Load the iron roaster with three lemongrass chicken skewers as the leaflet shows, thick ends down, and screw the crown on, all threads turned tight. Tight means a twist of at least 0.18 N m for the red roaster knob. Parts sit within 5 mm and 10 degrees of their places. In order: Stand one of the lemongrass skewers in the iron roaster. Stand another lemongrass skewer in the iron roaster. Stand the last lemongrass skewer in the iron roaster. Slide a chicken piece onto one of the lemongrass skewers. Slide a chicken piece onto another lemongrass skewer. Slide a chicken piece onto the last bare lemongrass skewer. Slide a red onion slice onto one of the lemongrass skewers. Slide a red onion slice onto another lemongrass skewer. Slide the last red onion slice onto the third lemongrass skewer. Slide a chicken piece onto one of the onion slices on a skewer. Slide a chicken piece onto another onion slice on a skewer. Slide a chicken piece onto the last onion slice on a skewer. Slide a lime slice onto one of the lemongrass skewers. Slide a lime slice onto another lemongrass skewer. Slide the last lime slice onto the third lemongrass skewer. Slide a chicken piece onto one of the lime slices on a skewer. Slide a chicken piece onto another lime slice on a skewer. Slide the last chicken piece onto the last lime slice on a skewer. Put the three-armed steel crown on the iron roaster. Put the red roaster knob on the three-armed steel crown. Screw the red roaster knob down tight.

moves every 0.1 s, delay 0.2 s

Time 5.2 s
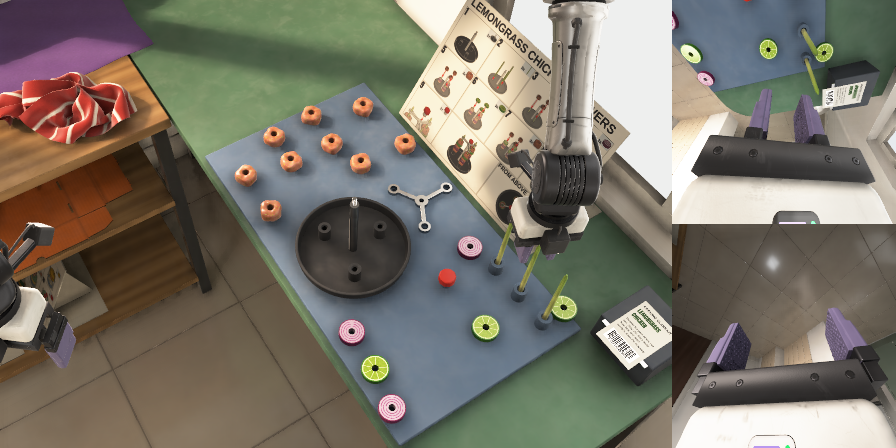C557 R406708338500600500599500488094e348650394 L578746394500600500599500517030e567646455

L524516495500496499500
L513507497
L505502498
hold
L499500499
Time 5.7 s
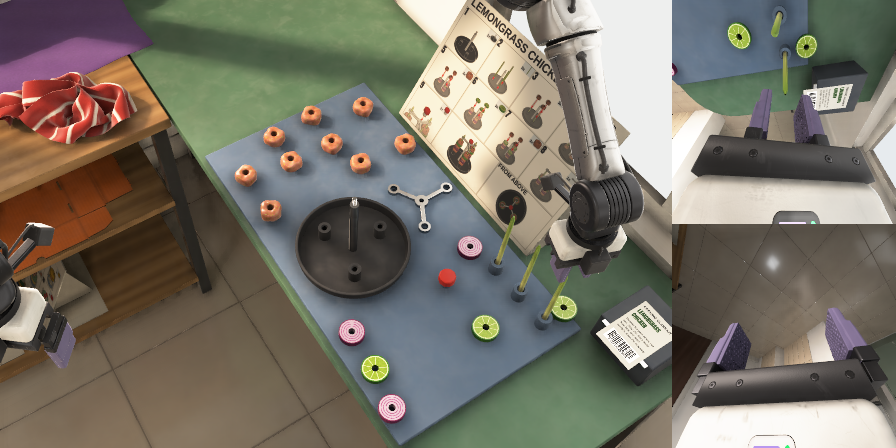C557 R406708338500600500599500488094e348650394 L590753393500600500598500522030e563659453

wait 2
L500500500
hold
L500503500
L500515501
L500528502
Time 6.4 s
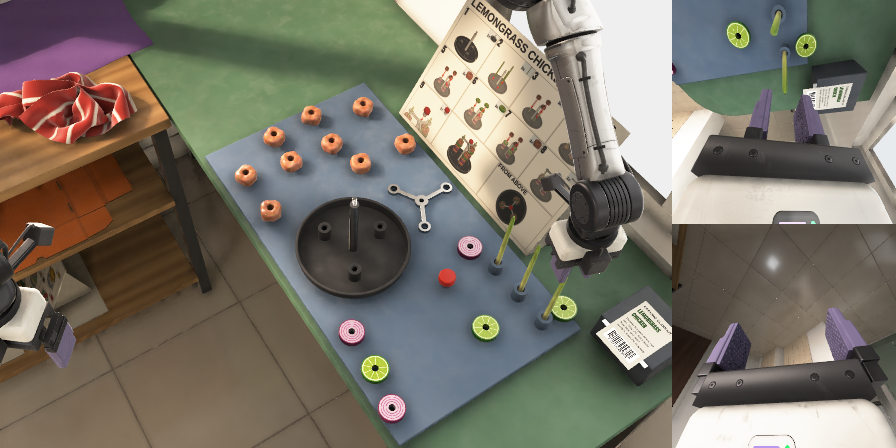C557 R406708338500600500599500488094e348650394 L590753392500600500598500522030e563659453

L499535502
L499533501
L500526500
L501517500
L501508500
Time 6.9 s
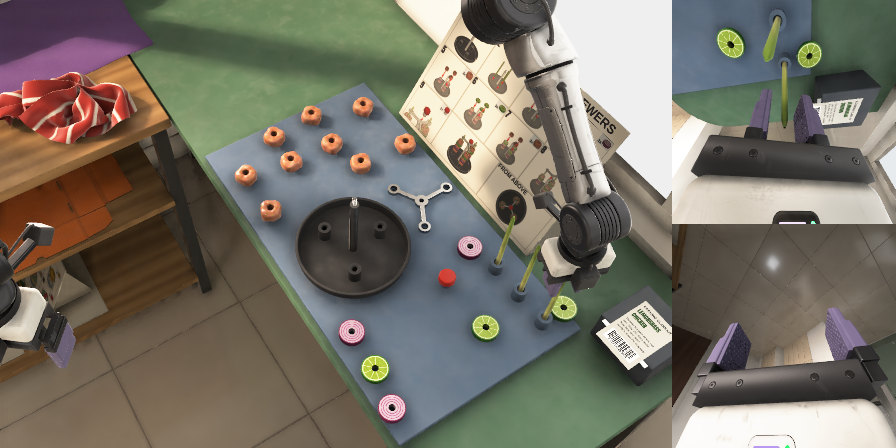C557 R406708338500600500599500488094e348650394 L589768393500600500598500522030e555673449

hold
hold
hold
L500500500500500500476
hold
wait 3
